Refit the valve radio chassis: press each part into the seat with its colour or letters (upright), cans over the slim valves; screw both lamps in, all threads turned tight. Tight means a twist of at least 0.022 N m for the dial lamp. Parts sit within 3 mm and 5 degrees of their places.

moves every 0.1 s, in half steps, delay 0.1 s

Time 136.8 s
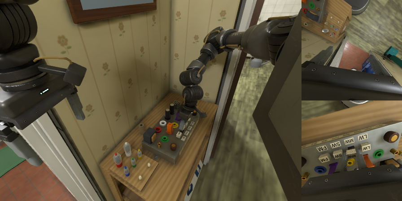C535 R535647389483599498444489418026e581545433 L449555299500600500471500404110e473479243

hold
R500506500
R500510500501500501500
R500510500
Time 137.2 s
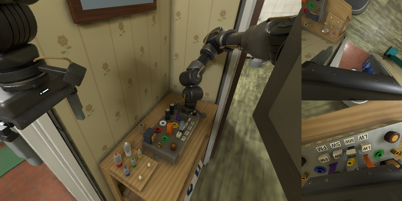C535 R535648389483599499444489418026e580546433 L449556299500600500471500404110e473479243

R499506499
R503504497
R505502493
R503502492
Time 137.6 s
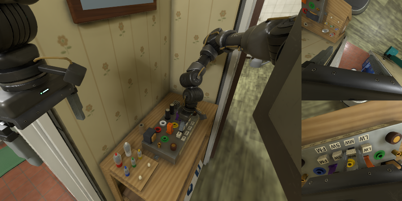C535 R535649389483598499444489418026e580547433 L449555299500600500471500404110e473479243

R499502490500500500500
R498502491506500500500
R499500493514500504500
R500502494520500504500
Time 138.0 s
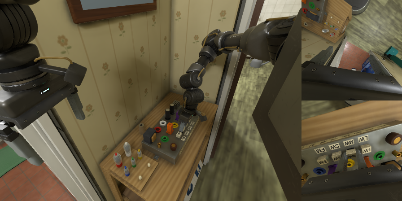C535 R535649388482598503444492417026e578548432 L449556300500600500471500404110e473479243

R500502497518500502500
R501506499510500502500
R500508500
R500508500
